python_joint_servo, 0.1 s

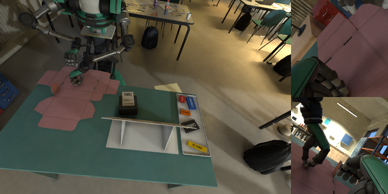R joints 73 46 -123 132 -40 -93 117, 410 -84 832, 69 11 -72, 72 -1 69, 60, tips 15 9 124, 21 84 125, 4 84 125, -13 85 122, -28 87 109. L joints 65 24 -66 75 82 -58 -56, 561 0 798, 17 -1 -98, -1 100 -1, 0, tips 13 -40 123, 21 -49 124, 4 -50 125, -12 -51 122, -28 -53 109. Torso joints 231. Base. Camera 1220 448 1557, -62 6 -78, -7 99 13
right.servo_j([1.270, 0.800, -2.149, 2.298, -0.695, -1.626, 2.043])
right.gripper.move(0.060)
right.move_thumb(0.015, 0.009, 0.124)
right.move_index(0.021, 0.084, 0.125)
right.move_middle(0.004, 0.084, 0.125)
right.move_ring(-0.013, 0.085, 0.122)
right.move_little(-0.028, 0.087, 0.109)
left.servo_j([1.130, 0.423, -1.149, 1.307, 1.433, -1.018, -0.969])
left.gripper.move(0.000)
left.move_thumb(0.013, -0.040, 0.123)
left.move_index(0.021, -0.049, 0.124)
left.move_middle(0.004, -0.050, 0.125)
left.move_ring(-0.012, -0.051, 0.122)
left.move_little(-0.028, -0.053, 0.109)
torso.move(0.231)
base.move(0.000, 0.000, 0.000)

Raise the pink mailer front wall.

right.servo_j([1.053, 0.684, -2.051, 2.141, -0.796, -1.729, 2.051])
right.move_ring(-0.013, 0.084, 0.122)
left.servo_j([1.120, 0.423, -1.158, 1.298, 1.428, -1.014, -0.975])
left.move_thumb(0.013, -0.042, 0.122)
left.move_index(0.023, -0.053, 0.126)
left.move_middle(0.004, -0.049, 0.124)
left.move_ring(-0.012, -0.050, 0.122)
